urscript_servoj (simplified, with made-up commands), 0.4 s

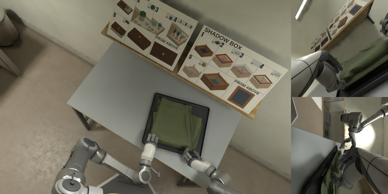R joints 22 77 -86 119 67 24 -82, 428 -283 874, 76 25 -60, -18 97 17, 29, tips 15 28 134, 25 73 135, 7 74 135, -11 75 131. L joints 34 15 -105 93 -45 -99 113, 444 -55 875, 66 -2 -76, -75 3 -66, 31, tips 15 -27 134, 25 -74 136, 7 -74 135, -11 -75 131. Torso joints 871. Base. Camera 166 48 2322, 34 0 -94, 21 -97 8
right: servoj([0.3830, 1.3471, -1.5011, 2.0819, 1.1627, 0.4122, -1.4395])
right: rq_move(183)
right: set_thumb([0.015, 0.028, 0.134])
right: set_index([0.025, 0.073, 0.135])
right: set_middle([0.007, 0.074, 0.135])
right: set_ring([-0.011, 0.075, 0.131])
left: servoj([0.5868, 0.2569, -1.8333, 1.6209, -0.7928, -1.7281, 1.9736])
left: rq_move(179)
left: set_thumb([0.015, -0.027, 0.134])
left: set_index([0.025, -0.074, 0.136])
left: set_middle([0.007, -0.074, 0.135])
left: set_ring([-0.011, -0.075, 0.131])
set_torso([0.871])
set_base([0.000, 0.000, 0.0000])

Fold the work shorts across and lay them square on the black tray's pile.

right: servoj([0.3675, 1.3818, -1.4947, 2.1209, 1.1633, 0.4147, -1.4491])
right: rq_move(167)
right: set_thumb([0.014, 0.025, 0.134])
right: set_index([0.025, 0.076, 0.136])
right: set_middle([0.007, 0.076, 0.136])
right: set_ring([-0.011, 0.077, 0.131])
left: servoj([0.5797, 0.2581, -1.8331, 1.6595, -0.8056, -1.7550, 1.9445])
left: rq_move(165)
left: set_thumb([0.014, -0.024, 0.134])
left: set_index([0.025, -0.077, 0.136])
left: set_middle([0.007, -0.077, 0.135])
left: set_ring([-0.011, -0.078, 0.131])
set_base([0.000, 0.000, -0.0001])
